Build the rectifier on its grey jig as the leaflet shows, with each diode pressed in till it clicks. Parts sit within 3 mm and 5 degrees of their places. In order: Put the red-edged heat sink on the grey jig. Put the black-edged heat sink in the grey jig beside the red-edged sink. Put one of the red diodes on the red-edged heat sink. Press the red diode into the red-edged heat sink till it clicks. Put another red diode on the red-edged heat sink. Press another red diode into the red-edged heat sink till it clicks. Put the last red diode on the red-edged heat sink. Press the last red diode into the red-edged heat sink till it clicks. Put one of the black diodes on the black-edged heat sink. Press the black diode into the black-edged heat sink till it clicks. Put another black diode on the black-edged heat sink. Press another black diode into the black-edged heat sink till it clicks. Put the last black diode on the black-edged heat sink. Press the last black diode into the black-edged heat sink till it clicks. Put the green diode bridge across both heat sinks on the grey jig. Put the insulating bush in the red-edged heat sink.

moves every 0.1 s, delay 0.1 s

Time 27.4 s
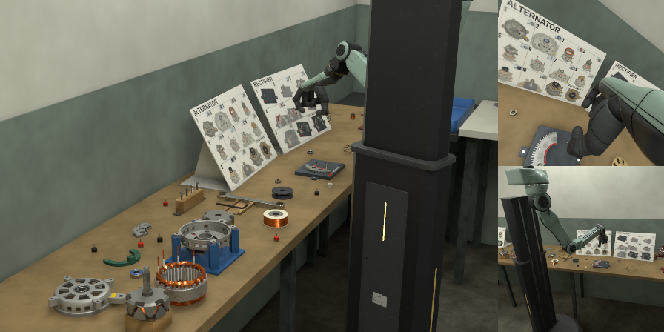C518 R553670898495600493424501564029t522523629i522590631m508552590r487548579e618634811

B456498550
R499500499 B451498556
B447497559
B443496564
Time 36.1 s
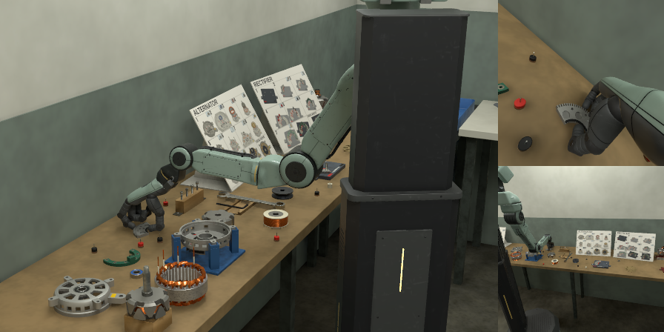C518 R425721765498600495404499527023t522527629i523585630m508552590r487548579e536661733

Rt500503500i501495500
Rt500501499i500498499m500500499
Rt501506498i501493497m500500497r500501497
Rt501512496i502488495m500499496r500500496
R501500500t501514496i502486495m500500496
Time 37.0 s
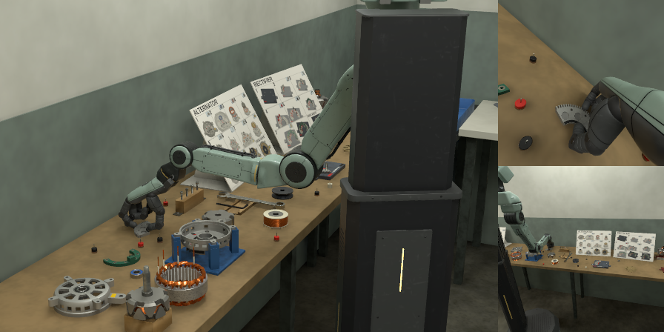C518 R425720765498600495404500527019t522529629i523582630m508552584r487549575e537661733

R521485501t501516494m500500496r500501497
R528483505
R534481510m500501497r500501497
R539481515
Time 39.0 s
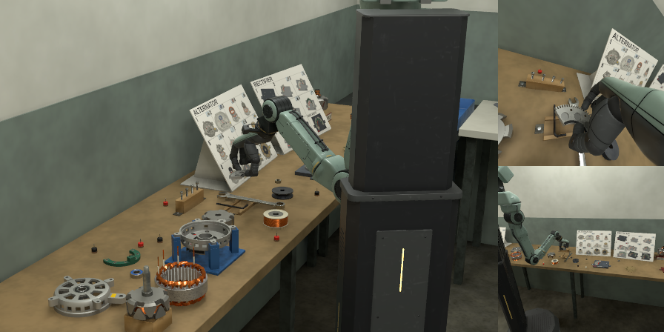C518 R500693809493600495450501587019t522529629i524581630m508554575r486551567e572673729

R530497530500518499500t502516493
R531498531500519500500
R533499533500519500500
R534500536500518499500
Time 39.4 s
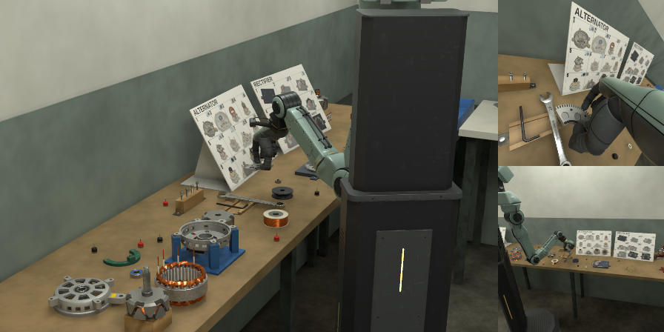C518 R514692823491600496477502597019t523530629i524582630m508554575r486551567e573673732

R535500538500517499500
R535501539500515500500
R534502540500512500500
R534503540501508499500
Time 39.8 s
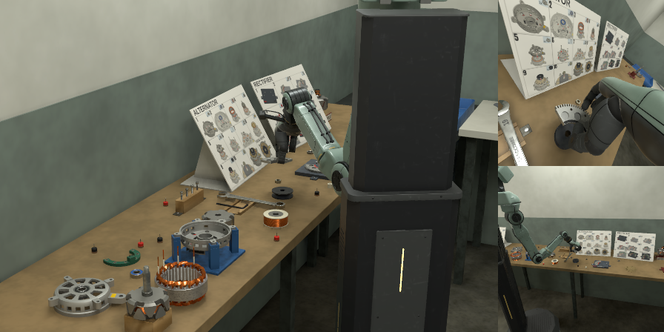C518 R529692839490599497502503600019t523530629i524582630m508554575r486551567e572671740

R533504541
R532505542
R532506542501500500500
R531507542
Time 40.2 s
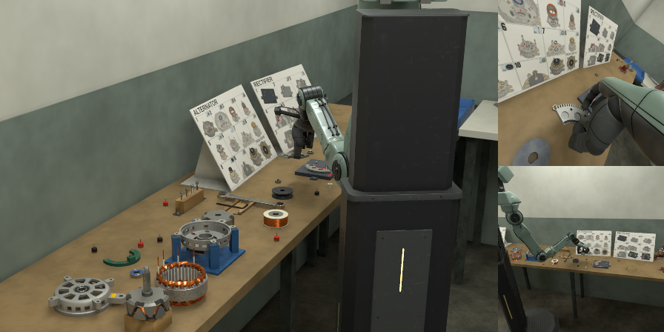C518 R544694857491600498509503600019t523530629i524582630m508554575r486551567e574667751

R530508543
R529510543
R527511543
R525512543
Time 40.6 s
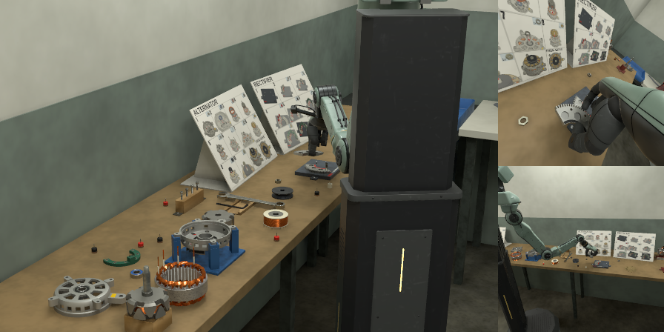C518 R557698876490599497509504600019t523530629i524582630m508554575r486551567e577662764

R522513541
R519514538
R515514534
R511514531
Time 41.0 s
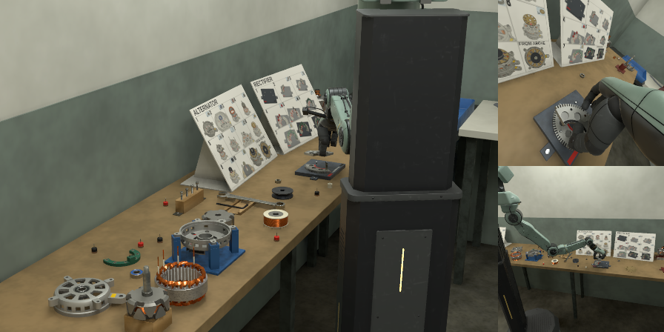C518 R567704894490599497509504600019t523530629i524582630m508554575r486551567e580652779

R507513527
R504512523
R502510516
R500507510
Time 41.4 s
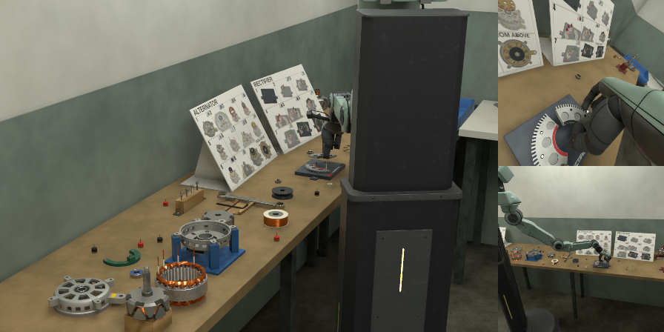C518 R571710906490599497509504600019t523530629i524582630m508554575r486551567e582640792

R499505505
R499502502
hold
hold
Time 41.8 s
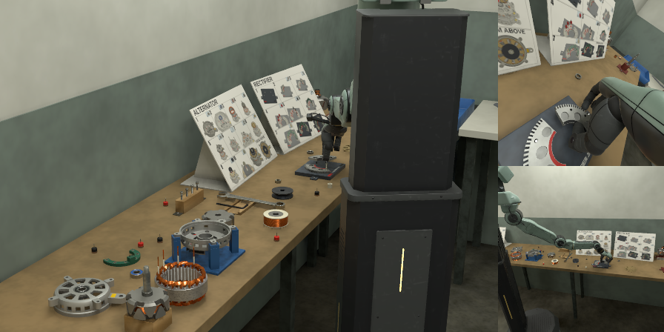C518 R572713909490600498509503600019t523530629i524582630m508554575r486551567e582635796

hold
hold
R499500500
hold
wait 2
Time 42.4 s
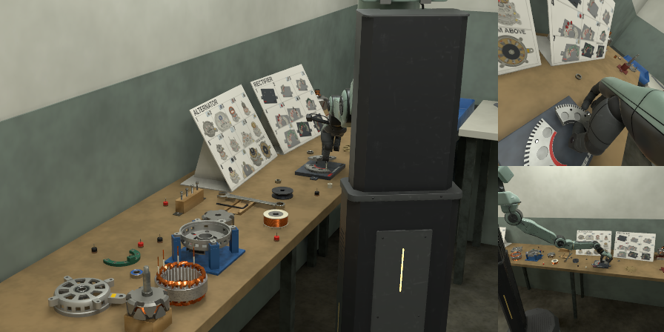C518 R571713909490600498509502600019t523530629i524582630m508554575r486551567e582635795

R500504498
R499507496501501500500
R499506497
R500503499
R500502500
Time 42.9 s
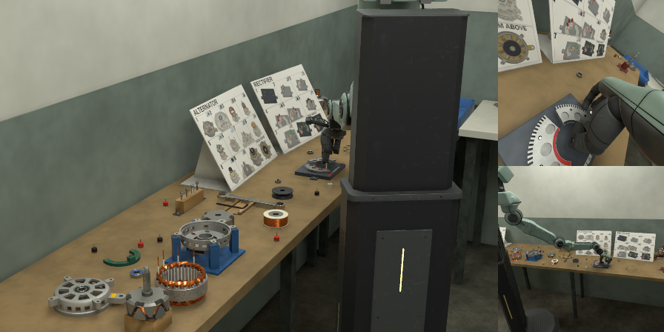C518 R571715908490600499510502599019t523530629i524582630m508554575r486551567e581637794

R500503500
R500502500
R500503500
hold
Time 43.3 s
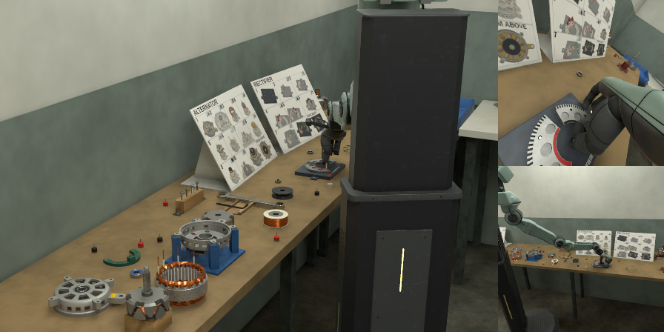C518 R571716908490600499510502599019t523530629i524582630m508554575r486551567e581636795

hold
hold
R500501500t501508497i501492498
R500502500t499500500i500499500
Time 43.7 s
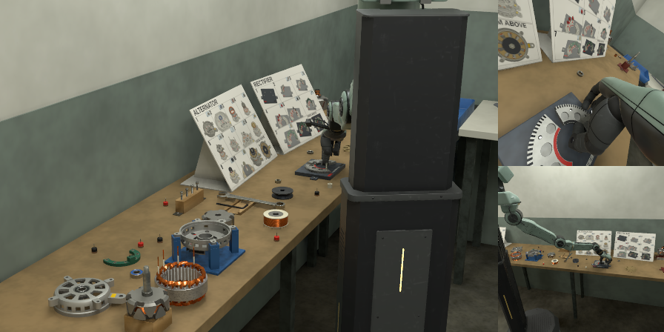C518 R571717908490600499510502599019t523530629i524582630m508554575r486551567e581636795

R500502500t500499500i500501500
hold
R500501499t500498500i500501500
Ri500501500
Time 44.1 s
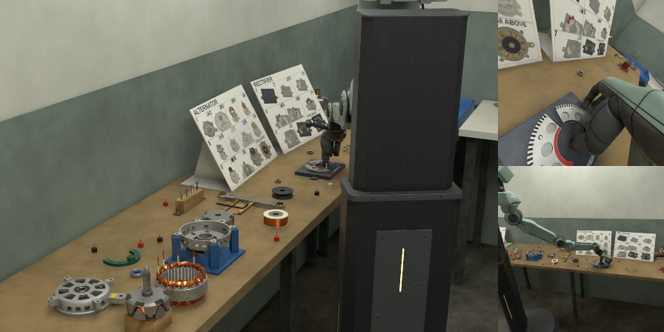C518 R571717908490600499510501599021t523529629i524583631m508554575r486551567e581635795

Rt500495500i499504500
R500501500i499505500
Rt500498500i499505500
Ri500504500
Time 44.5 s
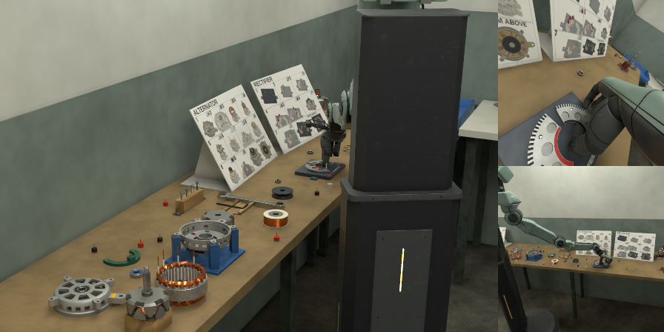C518 R571718908490600500510501599027t523524629i523586630m508554575r486551567e581635795

hold
R500497500
R500492500
R500485500i500499501m500499505r500499504
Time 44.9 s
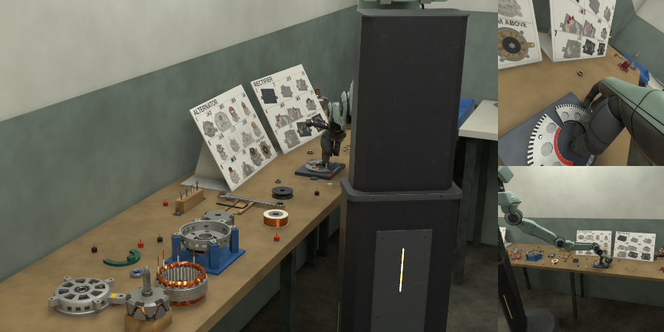C518 R571717908490600499510502599028t523525629i523589630m508554575r486551567e581636795

R500480500m500499507r500499506
R500481500i499498500m500500507r500499508
R500486500m500500507r500499507
R500492500m500500507r500499506
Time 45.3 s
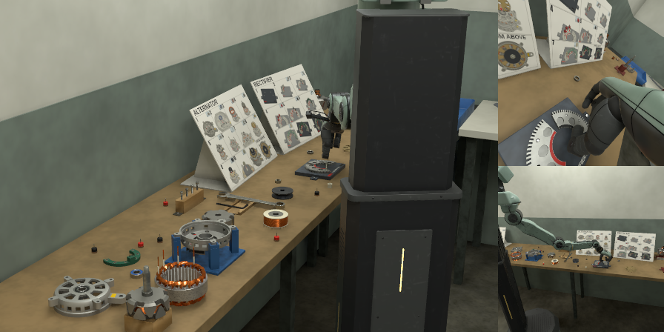C518 R571709908491600500510501599027t523525629i523588631m508553582r487550574e581639792

Rm500499506r500499504
hold
hold
Rt499500500
Rt500498504i499504506r500500501
